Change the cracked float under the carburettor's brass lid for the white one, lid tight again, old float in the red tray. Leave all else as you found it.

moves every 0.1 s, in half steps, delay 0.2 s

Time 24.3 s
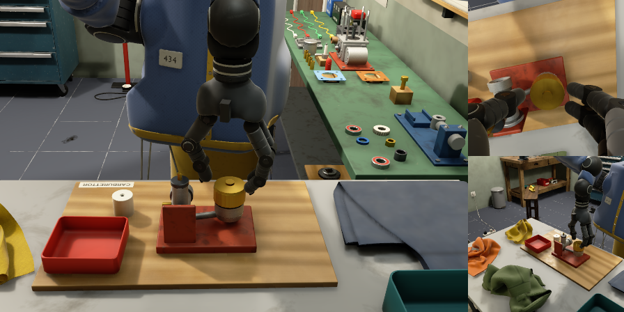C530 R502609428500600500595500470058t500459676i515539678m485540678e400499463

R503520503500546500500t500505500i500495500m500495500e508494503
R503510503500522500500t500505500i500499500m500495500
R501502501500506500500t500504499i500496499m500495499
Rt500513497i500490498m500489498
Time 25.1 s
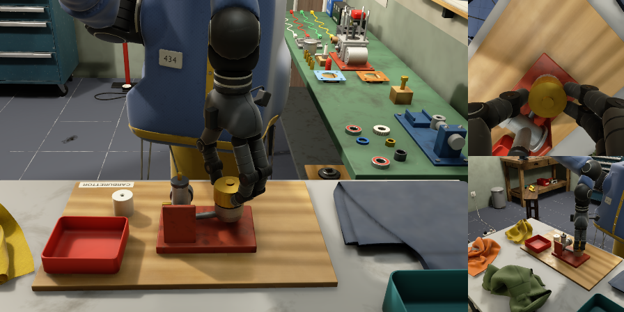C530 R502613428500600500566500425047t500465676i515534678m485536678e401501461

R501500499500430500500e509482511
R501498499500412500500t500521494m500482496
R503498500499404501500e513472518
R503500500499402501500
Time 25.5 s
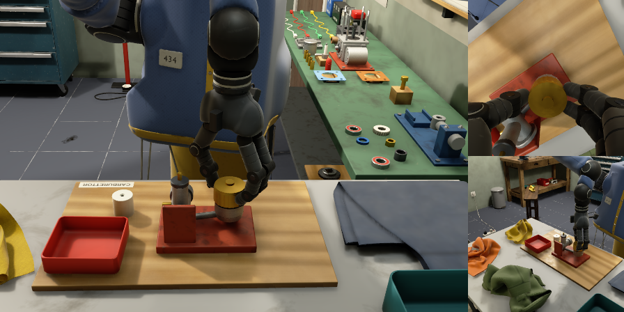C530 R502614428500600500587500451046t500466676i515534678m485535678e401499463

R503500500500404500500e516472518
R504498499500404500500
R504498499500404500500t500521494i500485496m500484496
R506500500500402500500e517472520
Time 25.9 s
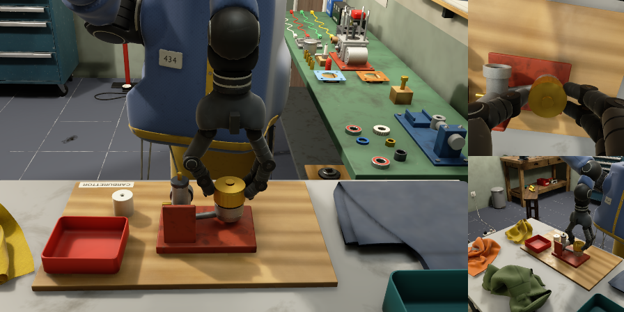C530 R502613427500600500598500522046t500465676i515534678m485535678e404492467

R506500500500402500500t500520494
R506498500500404500500e520472523
R507498501500404500500
R506500503499402499500e521474524
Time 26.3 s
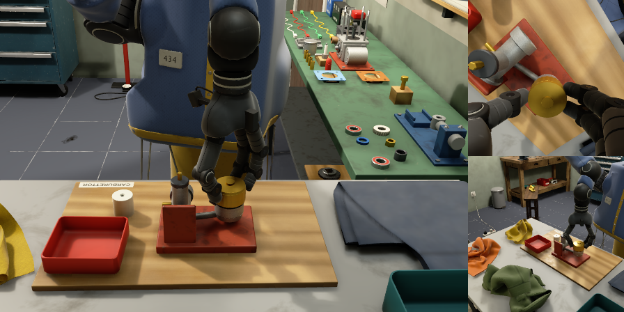C530 R502613427500600500557500582046t500465676i515533678m485535678e409486472

R506498503500400500500
R506498503500400500500
R507500504500400500500e526474525
R507498504500398500500e531470528
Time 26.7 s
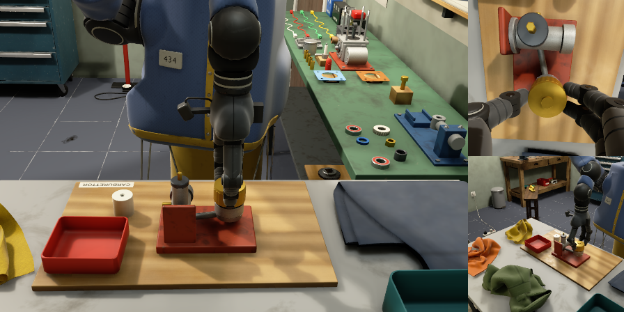C530 R502613427500600500485500599046t500465676i515533678m485535678e414479478

R506498506500398500500e530474527
R506498506500400500500e530476527
R504498504500400500500e531476528
R504498507500400500500
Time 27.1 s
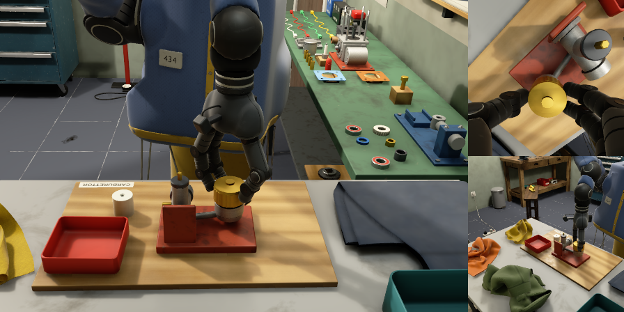C530 R503613427500600500420500560046t500465676i515534678m485535678e420472484

R503496506500398500500e534478528
R503496506500398500500
R503496506500410500500e516492513
R501494504500426500500e494504494
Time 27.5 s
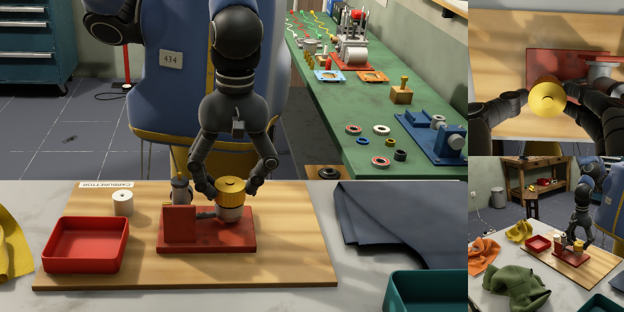C530 R503613427500600500401500487046t500465676i515534678m485535678e428467491

R501494504500454500500e487508487
R501496504500482500500
hold
R501498501
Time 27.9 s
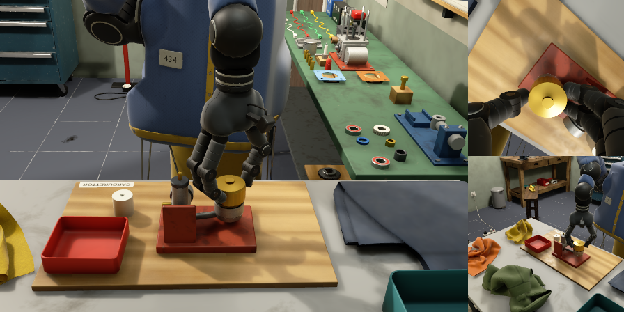C530 R503613428500600500422500437046t500466676i515534678m485535678e428465493

hold
R501494501
R503486503
R503474503
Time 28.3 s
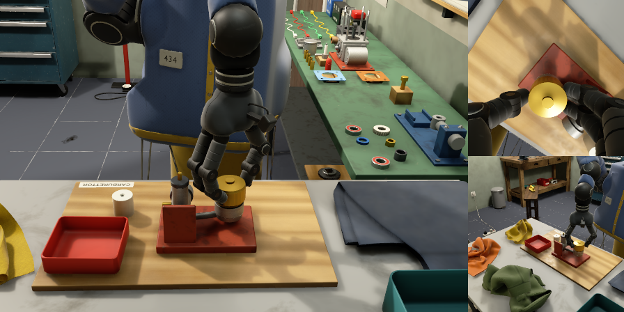C530 R503613428500600500424500436046t500466676i515534678m485535678e428466493

R501464501
R518466501
R547476501
R574496503
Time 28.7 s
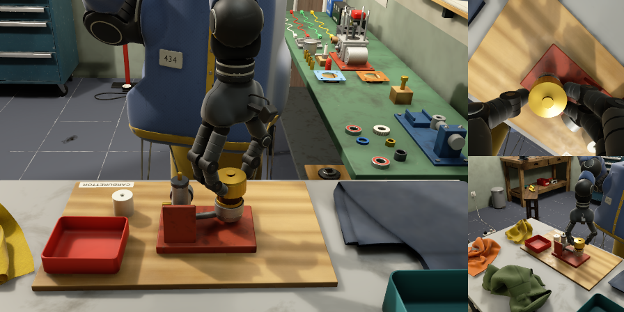C530 R503608428500600500423500436046t500466676i515534678m485535678e427464495

R588516503
R591536503
R585550503
R566562504e541558442
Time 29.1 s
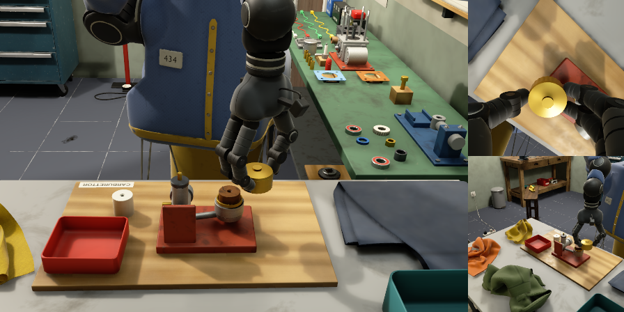C530 R517607428500600500423500436046t500466676i515534678m485535678e437466493

R548564503e518564433
R525558503e501560439
R511546503e496546453
R503532503
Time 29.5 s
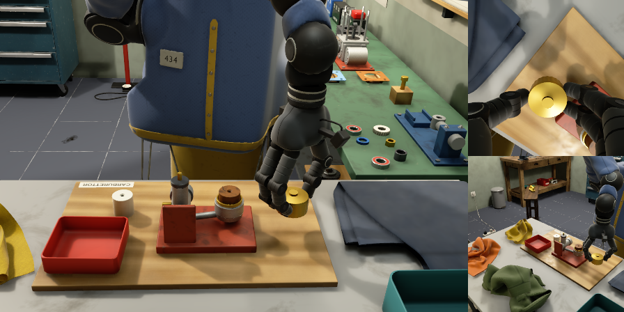C530 R532620428500600500423500436046t500466676i515534678m485535678e447477482

R501518504i500486497
R500510503t500509498i500493499m500492499
R500506500t500499500i500500501m500500501
R500502500t500498500i500501500m500502500
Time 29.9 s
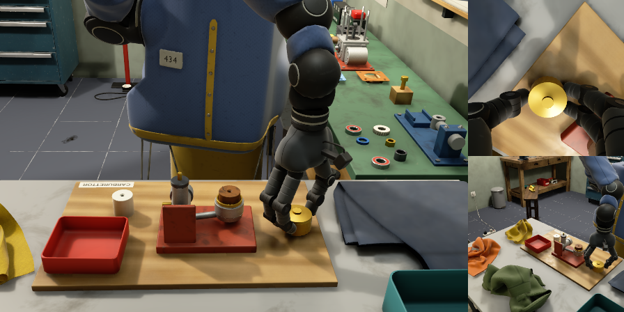C530 R533628428500600500423500436046t500466676i515534678m485535678e447484475

Rt500497500i500503500m500503500
Rt500497500i500504499m500504499
Rt500492500i500508500m500507500
Rm500505500
